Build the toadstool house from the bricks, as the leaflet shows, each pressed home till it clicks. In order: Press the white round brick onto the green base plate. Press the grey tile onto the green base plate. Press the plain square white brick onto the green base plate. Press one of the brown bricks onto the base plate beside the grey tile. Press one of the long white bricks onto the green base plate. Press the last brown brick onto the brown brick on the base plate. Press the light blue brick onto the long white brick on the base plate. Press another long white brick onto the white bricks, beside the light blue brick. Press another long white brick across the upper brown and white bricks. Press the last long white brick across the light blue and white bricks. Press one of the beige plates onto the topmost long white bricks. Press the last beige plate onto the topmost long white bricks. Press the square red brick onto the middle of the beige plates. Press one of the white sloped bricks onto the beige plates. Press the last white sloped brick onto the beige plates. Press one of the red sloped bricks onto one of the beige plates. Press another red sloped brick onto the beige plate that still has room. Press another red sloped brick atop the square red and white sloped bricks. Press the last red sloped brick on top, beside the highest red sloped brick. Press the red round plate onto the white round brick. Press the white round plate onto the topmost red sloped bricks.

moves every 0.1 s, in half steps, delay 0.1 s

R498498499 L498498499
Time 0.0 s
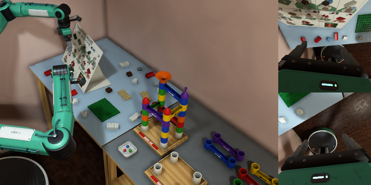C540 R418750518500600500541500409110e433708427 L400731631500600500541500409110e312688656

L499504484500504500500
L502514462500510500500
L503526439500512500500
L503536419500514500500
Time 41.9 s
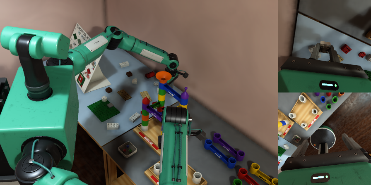C540 R533712414500600500509500400110e518671322 L550785597500600501439501421030e467688588

L393494462498508502500
L393498462498508502500
L395500461500506500500e418490520
L396500463500506500500
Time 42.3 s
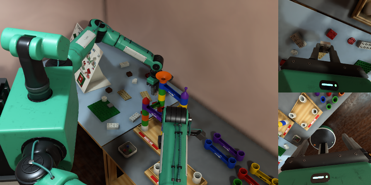C540 R533712414500600500509500400110e518671322 L528784589500600500435500424030e446685596

L396500463498508500500
L394500464498508502500
L396498463500506502500
L396500463500506500500
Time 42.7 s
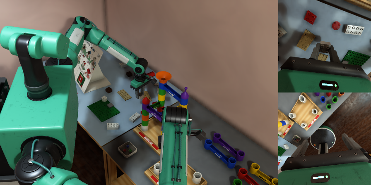C540 R533712414500600500509500400110e518671322 L506784581500600500431500428030e427683599

L396500463500508500500
L396502463500508502500e418494489
L398504463498506500500e421494486
L406510465498506500500e432492486
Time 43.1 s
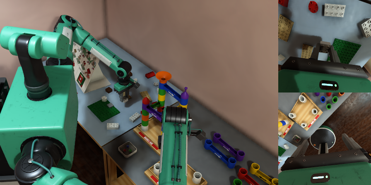C540 R533712414500600500509500400110e518671322 L486785574500600501427501431030e408681598

L416516469500508500500e448490489
L438524477500508500500e474494493
L462526486500506502500e496496501
L482518492
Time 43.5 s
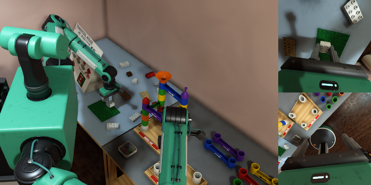C540 R533712414500600500509500400110e518671323 L466788567500600500424500435030e395679595

hold
hold
hold
L498516500500500498500
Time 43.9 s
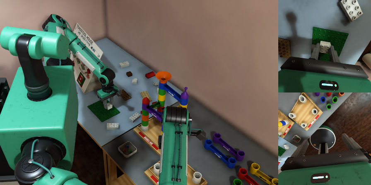C540 R533712414500600500509500400110e518671323 L463791566499600500423500437030e396679596

L498534500e535500509
L498530498e535500509
L500518498e524502505
L499508496e513504503
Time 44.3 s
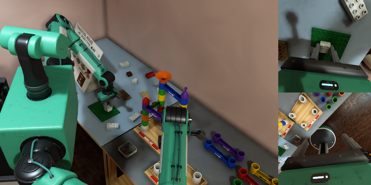C540 R533712414500600500509500400110e518670323 L463796566500600500423500437030e401679597

L501502494e511504504
L500500498e507502503
L497500503e500500502
L498500500e504500501
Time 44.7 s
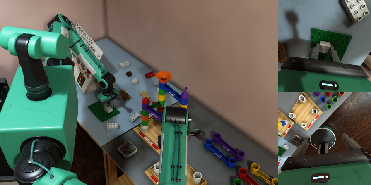C540 R533712414500600500509500400110e518671322 L463798565500600500423500437030e403680597

L499500496
hold
L497500497
L498502500
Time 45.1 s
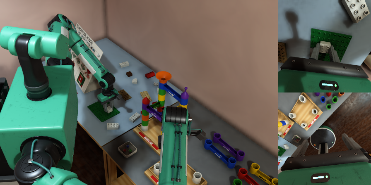C540 R533712414500600500509500400110e518671323 L463798566500600500423500437030e403680597

L500502502
hold
L498506500
L498520498
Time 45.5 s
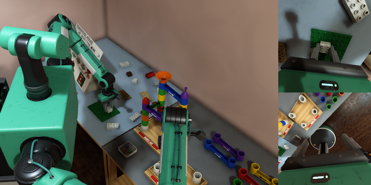C540 R533712414500600500509500400110e518671323 L463798566500600500423500437030e403680597

L498534498
L498532498
hold
hold
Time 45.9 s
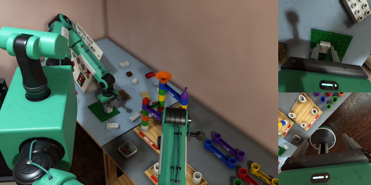C540 R533712413500600500509500400110e518671323 L463799566501600500423501437030e404680598

hold
L496516499
L496500499
L498496498
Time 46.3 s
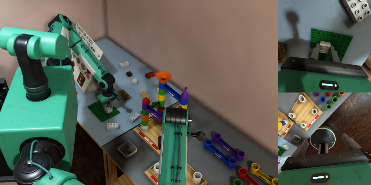C540 R533713413500600500509500400110e518671323 L463799566501600500423501437030e404680597

L498496498500500500511
L497496497500500500500
hold
hold
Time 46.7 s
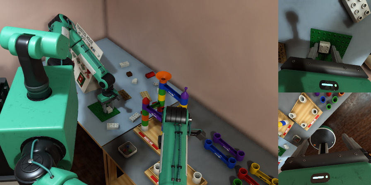C540 R533712414500600500509500400110e518671322 L463799566500600500423500437041e403680597

L500492500e502496502
Re500502500 L498462500e481486496
L500434502e457482489
L507438513500502500500
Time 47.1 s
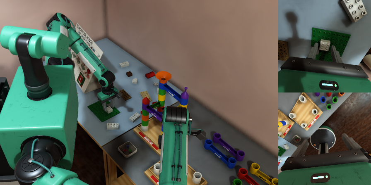C540 R533713414500600500509500400110e518670322 L463793566500600500423500437041e401678597

L519458531500504500507
L533480556500504500500
L543490575500504500500
L547496584500504500500
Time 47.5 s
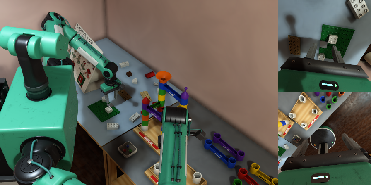C540 R533712414500600500509500400110e518671323 L467786573500600500421500438048e396676595

L546500588500506500500
L544504589
L540504590502504500500
L534504593502504498500
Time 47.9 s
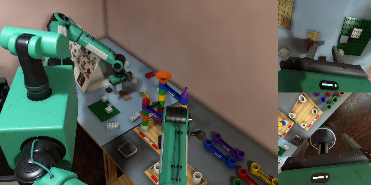C540 R533712414500600500509500400110e518671322 L477786592500600499419499441048e401678597

L529506594502504498500
L523504595502504500500
L519502596502506500500
L515500597
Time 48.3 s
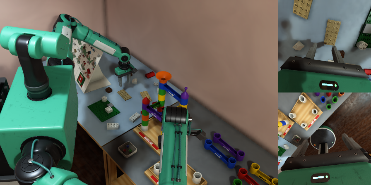C540 R533712414500600500509500400110e518671322 L485788616500600500417500444048e409680598

L511500600502504500500
L511498600502504500500
L511496598500504500500
L512496592500504500500
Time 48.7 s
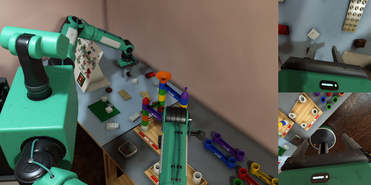C540 R533712414500600500509500400110e518671322 L488788638500600500415500447048e418683599

L511500581502504500500e565520498
L509510559502506500500e564516494
L506514538e554518494
L500510518502502500500e530514496
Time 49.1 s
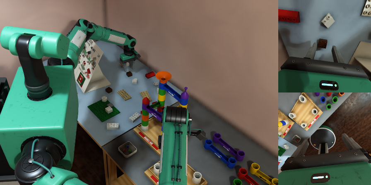C540 R533712414500600500509500400110e518671322 L490790654500600499413500450048e431687599

hold
hold
hold
L497512497
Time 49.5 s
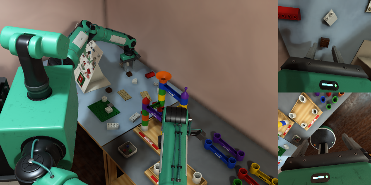C540 R533712414500600500509500400110e518671322 L490791656500600500413500451048e434688598

L499528496
L500536498
L500534498
L498522498
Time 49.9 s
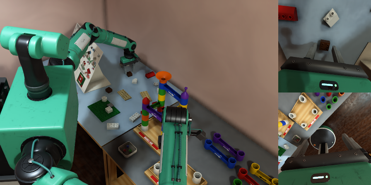C540 R533712414500600500509500400110e518671322 L490797656500600500413500451048e437691597

L497508497
L497500497
hold
hold
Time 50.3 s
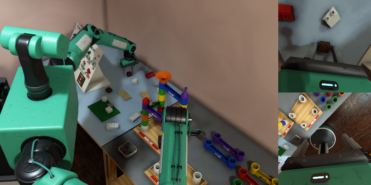C540 R533712414500600500509500400110e518671322 L490800656500600500413500451048e439693597

L500496498500500500471
hold
hold
hold
L498492498
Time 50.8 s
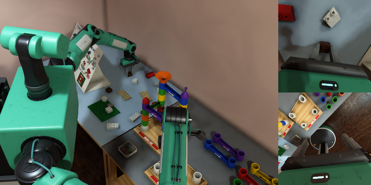C540 R533712414500600500509500400110e518671322 L490800656500600500413500451030e439693597

L498462498
L498434492
L496434470
L492452442500496500500
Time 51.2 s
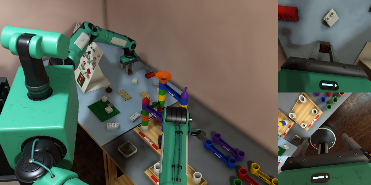C540 R533713414500600500509500400110e518671322 L490795656500600500413500451030e434689598

L490468416500494500500
L488478398
L488486388500496500500
L486492388498494500500
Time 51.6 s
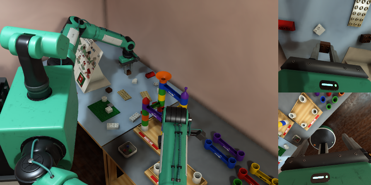C540 R533712414500600500509500400110e518671322 L489786642500600501414501448030e418683599

L484498389498494500500
L482502389498496500500
L476506391498496500500e471496498
L465510395498494500500e471498496
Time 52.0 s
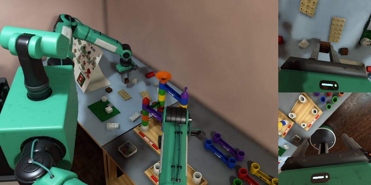C540 R533712414500600500509500400110e518671322 L486785615500600501417501445030e409680598

L450508402500494500500e464494495
L437504407500496500500e455488491
L430502411498496500500e455488489
L428502415498494500500e459486488
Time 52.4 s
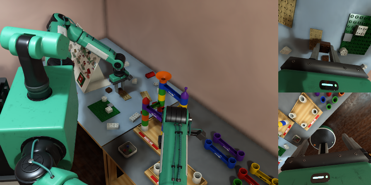C540 R533712414500600500509500400110e518671322 L476787593501600501419501442030e400678597

L434502422e465486489
L438506430500496502500e474490491
L451514445500494502500e487494497
L468518464e498500500
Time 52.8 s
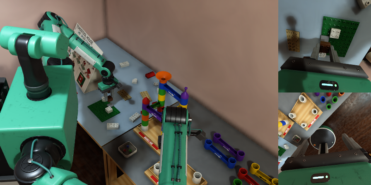C540 R533713414500600500509500400110e518671322 L462788576500600501421500439030e391675594

L484512481498498500500
hold
hold
hold
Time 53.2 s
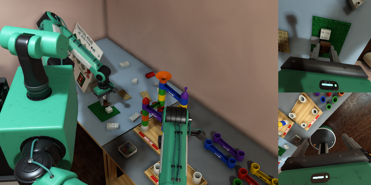C540 R533712414500600500509500400110e518671323 L457791572500600500422500437030e391675594

L500516500
L500532500
L502528498
L503516495
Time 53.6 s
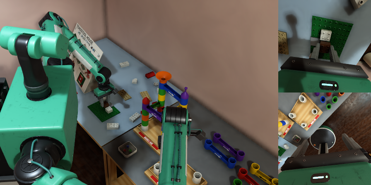C540 R533712414500600500509500400110e518671322 L458793572500600500422500437030e394676595

L503506497
L502502500
hold
L500500500
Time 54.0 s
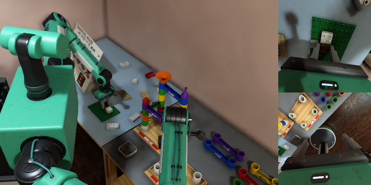C540 R533712414500600500509500400110e518671322 L459797572500600500422500437030e397677596

L498500498
L495500497
hold
L498502498
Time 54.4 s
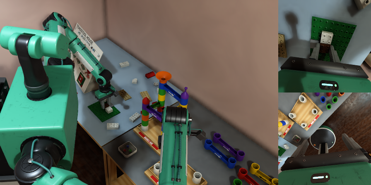C540 R533712414500600500509500400110e518671322 L459797572500600500422500437030e397677596

L500518500
L500532500
L500530500
hold
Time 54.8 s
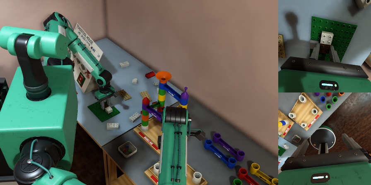C540 R533712413500600500509500400110e518670323 L458798572500600500422500437030e399677596

hold
L498530500500500500500
hold
hold
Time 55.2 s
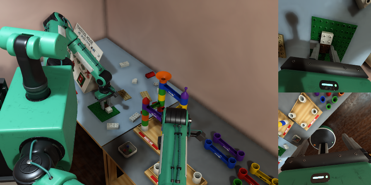C540 R533713413500600500509500400110e518671323 L458798572500600500422500437030e399677596

L500514500
L500500500
L500496500
L498496498500500500512
hold
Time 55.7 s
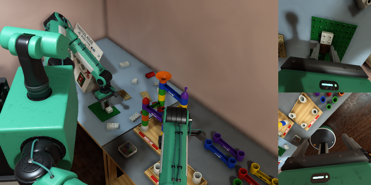C540 R533713414500600499509499400110e518671323 L459798572500600500422500437030e398677596

hold
hold
L500494498
L500466498
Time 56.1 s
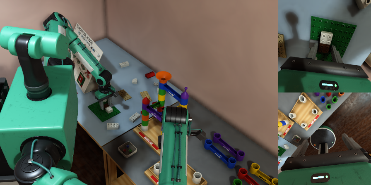C540 R533712414500600500509500400110e518671322 L459798572500600500423500437042e398677596

L500436498
L507432492
L522446487500498500531
L552466476
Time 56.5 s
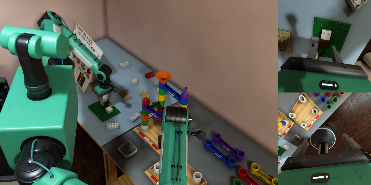C540 R533712414500600500509500400110e518671322 L459788571500600500423500437042e391674594

L578482465500498500500
L591494458500496500500
L593502455
L593504455500498500500
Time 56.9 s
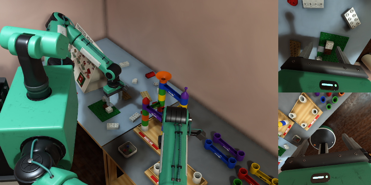C540 R533712414500600500509500400110e518671323 L475783565500600500424500435073e403678597

L591504456
L585510459500498498500
L574520464
L550528475500498500500
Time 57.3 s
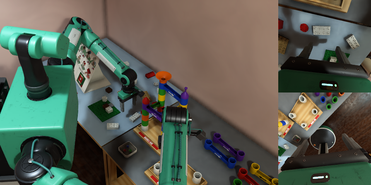C540 R533712414500600500509500400110e518671323 L494785556500600500425500434073e426685599

L526532486500496500500e554514492
L509520494
L502504498502500498500
hold
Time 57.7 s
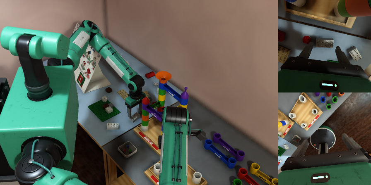C540 R533713414500600500509500400110e518671323 L502791552500600500426500432073e437688598

hold
hold
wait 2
L498498500
hold
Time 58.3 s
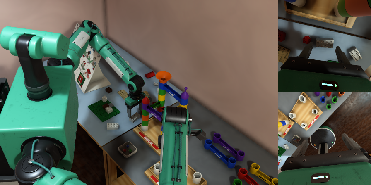C540 R533712414500600500509500400110e518671323 L502791552500600500426500433073e437688598

hold
hold
L497510497
L495524497500498500500
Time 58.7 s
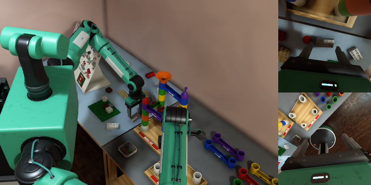C540 R533712414500600500509500400110e518671323 L502792553500600500426500433073e437688598

L495536497
L495538497
L500526498
L498512498500500500479
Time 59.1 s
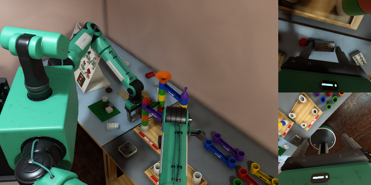C540 R533712414500600500509500400110e518671323 L502798552500600500427500432073e440690597

hold
hold
hold
L500492498
L500464498
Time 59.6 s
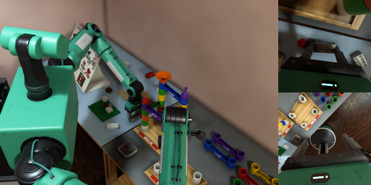C540 R533712414500600500509500400110e518671323 L502800552500600500427500432065e441691597

L496436499500498500500
L480438504500486500500
L463454508500472500500
L445470512500454500500
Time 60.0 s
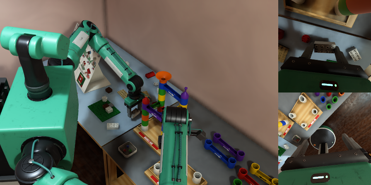C540 R533712414500600500509500400110e518671323 L500790553500600500430500429065e434688598

L432482515500440500500
L422490517500434500500
L420494519500434500500
L422498519500434502500
